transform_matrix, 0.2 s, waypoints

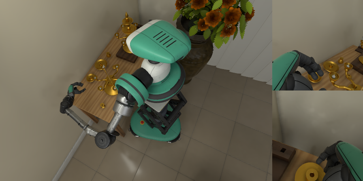R 474 -575 771, 38 10 -92, 23 -97 -2, 31, tips 15 15 124, 15 78 126, 6 44 74, -10 40 66, -22 39 59. L 414 344 1000, -4 -75 -66, -97 20 -16, 24, tips 14 -27 124, 24 -66 125, 7 -66 125, -10 -40 66, -22 -40 60. Base. Camera -309 444 2022, 35 -28 -89, -75 -66 -9
right matrix: 0.897 0.231 0.376 0.474 0.207 -0.973 0.104 -0.575 0.390 -0.015 -0.921 0.771; gripper: 0.031; thumb: 0.015 0.015 0.124; index: 0.015 0.078 0.126; middle: 0.006 0.044 0.074; ring: -0.010 0.040 0.066; little: -0.022 0.039 0.059
left matrix: -0.247 -0.968 -0.043 0.414 -0.635 0.195 -0.747 0.344 0.732 -0.157 -0.663 1.000; gripper: 0.024; thumb: 0.014 -0.027 0.124; index: 0.024 -0.066 0.125; middle: 0.007 -0.066 0.125; ring: -0.010 -0.040 0.066; little: -0.022 -0.040 0.060
base: 0.000 0.000 0.000

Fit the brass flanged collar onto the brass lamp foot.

right matrix: 0.897 0.230 0.377 0.479 0.207 -0.973 0.101 -0.573 0.390 -0.013 -0.921 0.758; little: -0.021 0.039 0.059
left matrix: -0.247 -0.968 -0.043 0.414 -0.635 0.195 -0.747 0.343 0.732 -0.157 -0.663 1.000; index: 0.024 -0.067 0.125
base: 0.000 0.000 -0.001
